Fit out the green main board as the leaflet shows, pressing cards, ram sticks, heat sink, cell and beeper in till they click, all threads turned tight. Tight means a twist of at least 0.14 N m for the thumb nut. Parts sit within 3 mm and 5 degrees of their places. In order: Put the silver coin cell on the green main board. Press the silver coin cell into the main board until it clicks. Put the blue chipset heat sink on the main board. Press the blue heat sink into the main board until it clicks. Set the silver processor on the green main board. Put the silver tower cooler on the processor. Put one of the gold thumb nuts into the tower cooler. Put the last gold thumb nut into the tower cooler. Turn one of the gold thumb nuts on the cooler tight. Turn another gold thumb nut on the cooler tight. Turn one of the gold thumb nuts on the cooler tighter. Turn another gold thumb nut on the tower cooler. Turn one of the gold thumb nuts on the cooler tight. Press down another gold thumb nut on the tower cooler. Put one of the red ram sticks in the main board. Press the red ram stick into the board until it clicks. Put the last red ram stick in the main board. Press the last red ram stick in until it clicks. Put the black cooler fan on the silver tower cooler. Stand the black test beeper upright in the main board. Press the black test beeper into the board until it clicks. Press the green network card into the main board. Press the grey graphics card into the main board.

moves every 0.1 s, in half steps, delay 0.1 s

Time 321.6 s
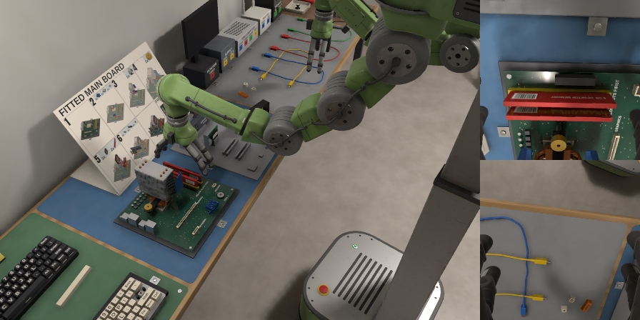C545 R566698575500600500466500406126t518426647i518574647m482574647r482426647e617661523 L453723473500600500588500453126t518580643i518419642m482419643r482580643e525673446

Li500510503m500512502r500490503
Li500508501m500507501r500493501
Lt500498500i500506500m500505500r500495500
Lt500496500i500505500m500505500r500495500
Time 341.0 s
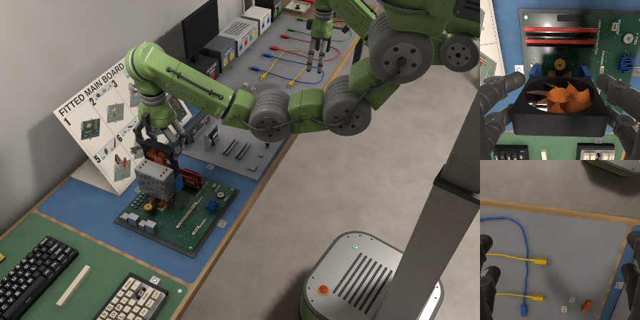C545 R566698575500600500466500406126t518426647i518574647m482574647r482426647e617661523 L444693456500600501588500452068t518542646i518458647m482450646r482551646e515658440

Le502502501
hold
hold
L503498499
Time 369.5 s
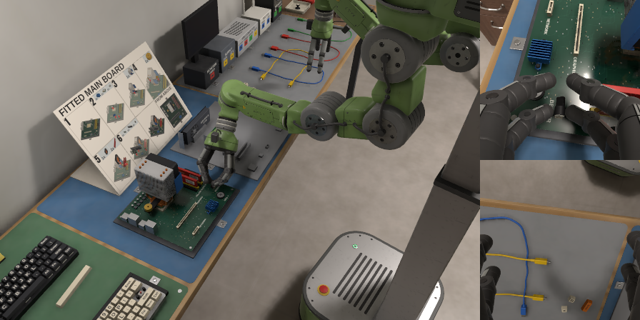C545 R566698575500600500466500406126t518426647i518574647m482574647r482426647e617661523 L475728456474571434407500536019t518518647i518483646m482482647r482517646e548665449

Lm500498500
hold
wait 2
L502498501497502501500
L502500501492502503500t500501500i500499500m500499500r500501500
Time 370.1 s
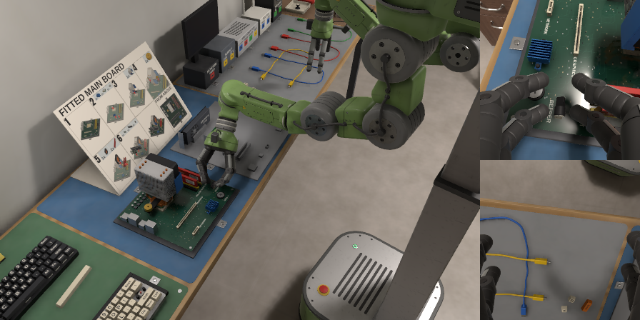C545 R566698575500600500466500406126t518426647i518574647m482574647r482426647e617661523 L475728456474571434407500536021t518519647i518481646m482481647r482519647e548665449

L504500502486504507500
L503498504480504508500t500502500i500498500m500498500r500502500
L503500504478506509500i500499500m500499500r500501500
L502500505478506509500i500499500m500499500r500501500
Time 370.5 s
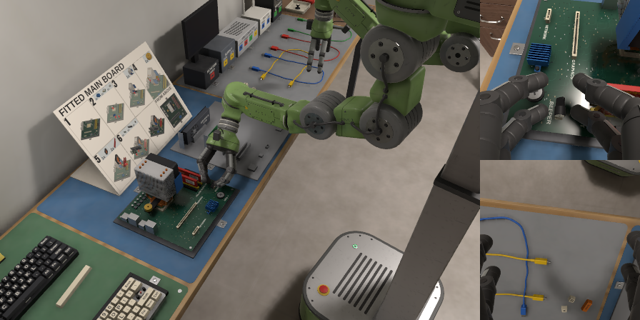C545 R566698575500600500466500406126t518426647i518574647m482574647r482426647e617661523 L475727457469561427408500539024t518520647i518480647m482480647r482520647e548666452

L505502504477506511500
L505500504477506511500
L505502503477506511500
L504502502477504511500
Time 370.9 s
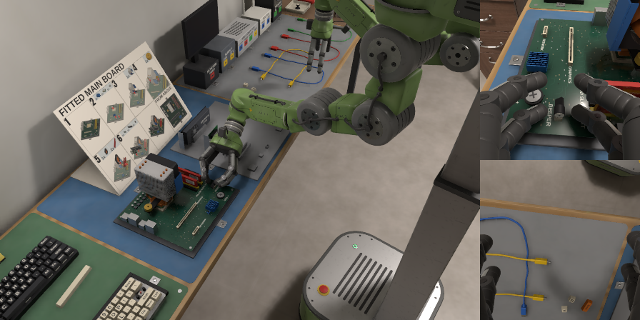C545 R566698575500600500466500406126t518426647i518574647m482574647r482426647e617661523 L475727458462545420410500543025t518521647i518480647m482480647r482520647e547667457

Re499498502 L504502502477504511500e489512528
L503502504477502511500
L503502504477500511500
L503502504480500510500
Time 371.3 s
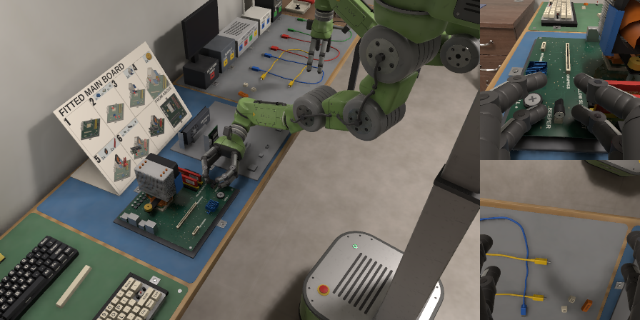C545 R566698575500600500466500406126t518426647i518574647m482574647r482426647e617661523 L476727459457525413411500545025t518521647i518479647m482479647r482520647e543668464

L504502502485500508500
L503500499490500506500
hold
hold
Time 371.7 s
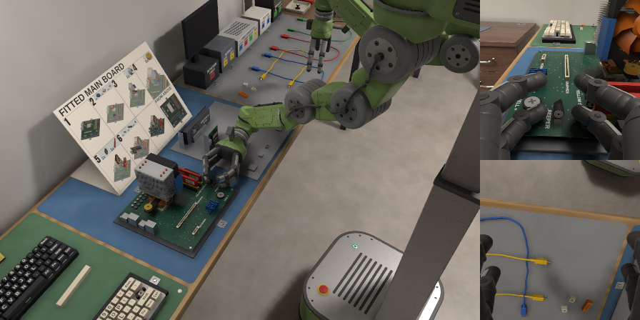C545 R566699575500600500466500406126t518426647i518574647m482574647r482426647e617661523 L476728459456515412411500545025t518521647i518479647m482479647r482520647e540668469

hold
Lt500494500i500505500m500506500r500495500
hold
Lt500494500i500505500r500495500
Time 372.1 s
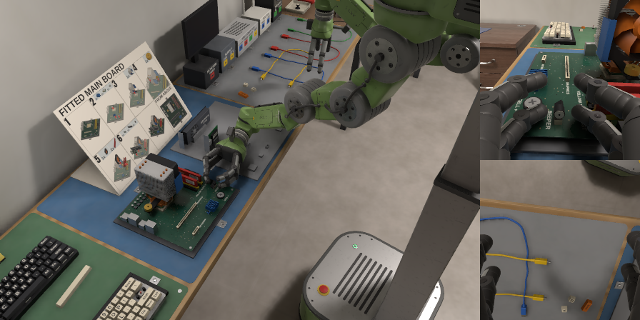C545 R566698575500600500466500406126t518426647i518574647m482574647r482426647e617661523 L476728459456515412411500545018t518516647i518482647m482483647r482517647e541668469

Lt500494500i500505500m500506500r500495500
Lt500494500i500505500m500506500r500495500
Lt500494500i500505500m500506500r500495500
Lt500494500i500505500m500501500r500499500
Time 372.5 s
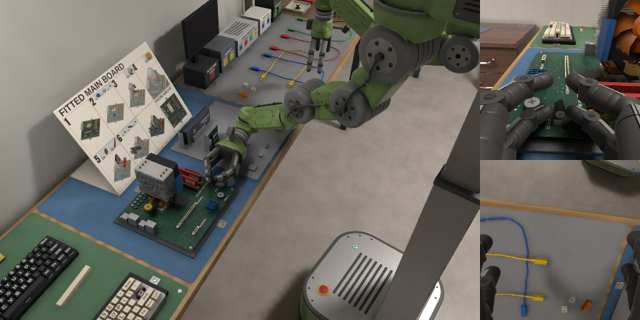C545 R566699575500600500466500406126t518426647i518574647m482574647r482426647e617661523 L476728459456515412411500545007t518510647i518487647m482487647r482514647e541668469

Lt500495500i500505500
L501496498i500505500
L502490496i500505500m500501499
L503486495509496500500t500497498i500504498m500507497r500494498e515508478
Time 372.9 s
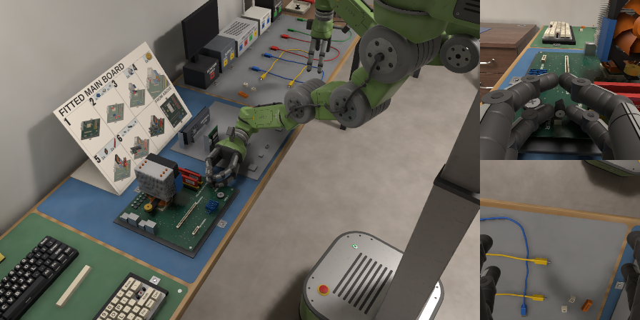C545 R566699575500600500466500406126t518426647i518574647m482574647r482426647e617661523 L476727459456515412411500545000t518506647i518492647m482487648r482514647e541667468

L503484493521492499500t500493496i500508495m500512495r500489495e519512465
L504482491527488500500t500496497i500504497m500508497r500493497
L503482488531486499500t500496499m500507498
L503484490536484499500t500497499r500494498
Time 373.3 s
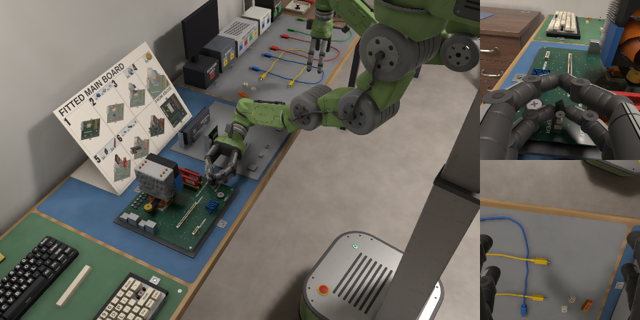C545 R566698575500600500466500406126t518426647i518574647m482574647r482426647e617661523 L476724458462529412408494538000t518505646i518492646m482488647r482513646e545669460

L501486489542480500500
L503488488545480499500
L504492487546480497500
L502494487546478497500i500504498
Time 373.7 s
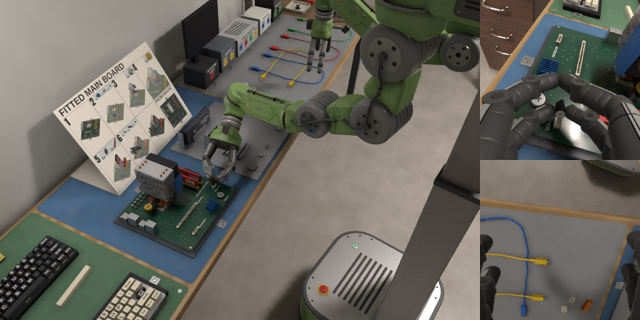C545 R566699575500600500466500406126t518426647i518574647m482574647r482426647e617661523 L477723456475560424403484519000t518504646i518492646m482488647r482513647e548668452

L501498489545478499500t500498498
L501500489545480499500
L503502490545480499500
L503502490547480500500
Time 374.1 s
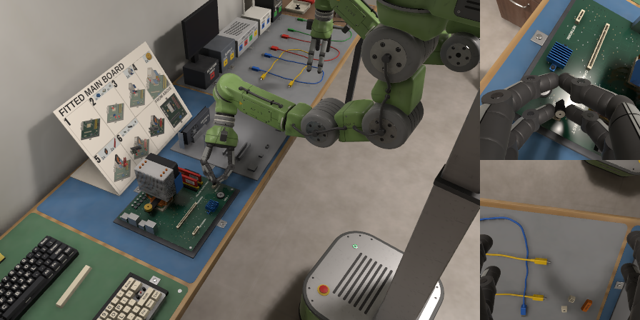C545 R566698575500600500466500406126t518426647i518574647m482574647r482426647e617661523 L477723455485580442402482501000t518505646i518492646m482488647r482513647e550669444

L501502489546480497500
L500502491546480497500
L501504494545480499500i500503499
L501506494543480498500
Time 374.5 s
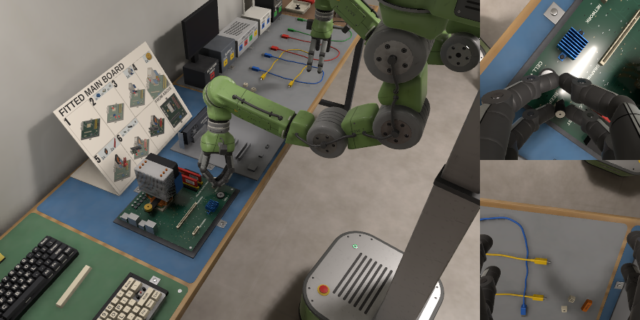C545 R566698575500600500466500406126t518426647i518574647m482574647r482426647e617661523 L478725454493597475403487478000t518505646i518492646m482488647r482513647e552672438

L501504494538482498500
L502504496531486499500
L502504496527488500500
L501502498520492501500
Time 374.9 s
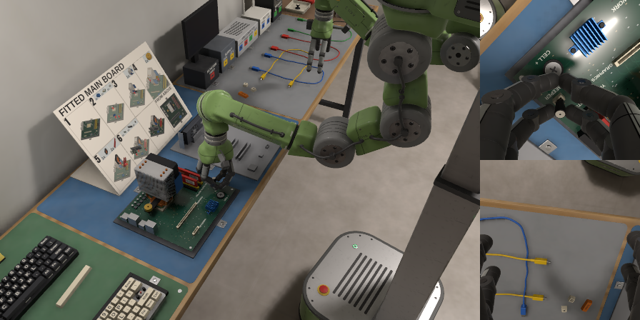C545 R566698575500600500466500406126t518426647i518574647m482574647r482426647e617661523 L477726454495600496406494466000t518505646i518492646m482488647r482513647e554674433

L501500498
hold
hold
hold
L503502499503494499500
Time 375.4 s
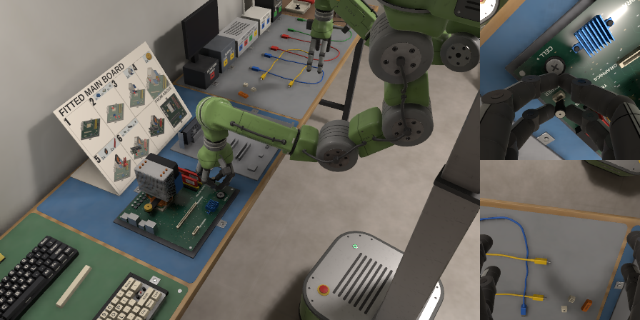C545 R566698575500600500466500406126t518426647i518574647m482574647r482426647e617661523 L477726454495600502407497464000t518505646i518492646m482488647r482513647e554675433

L504506500505490498500
L504512500505490498500
L503518499504494500500
L502514501
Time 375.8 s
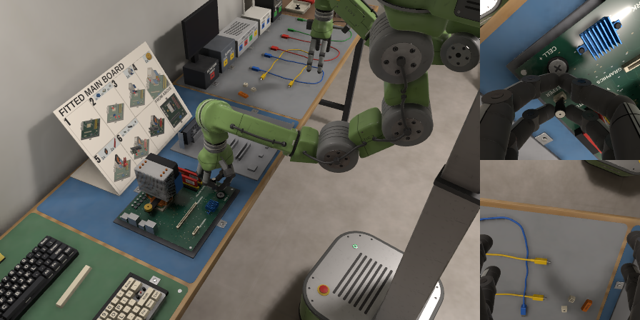C545 R566698575500600500466500406126t518426647i518574647m482574647r482426647e617661523 L478729454496600506409499458000t518505646i518492646m482489647r482513647e555676432

L503510499
hold
hold
hold
